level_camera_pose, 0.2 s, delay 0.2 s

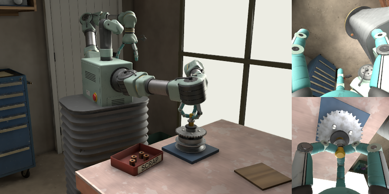R 217 465 1332, -2 100 -1, -50 0 87, 13, tips 0 -16 130, 11 9 129, -11 8 128. L -100 239 1857, 0 100 0, 51 0 -86, 142, tips 0 82 147, 71 -41 147, -71 -41 147. Base. Camera 636, 0 26 97, 100 0 0
R554616583498600499450500587013t500500500i500500500m500500500 L475560714500600500551500414142t500500500i500500500m500500500 B500500500

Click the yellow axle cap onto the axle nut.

R554615583497600499450499587019t500496500i502501499m498501499
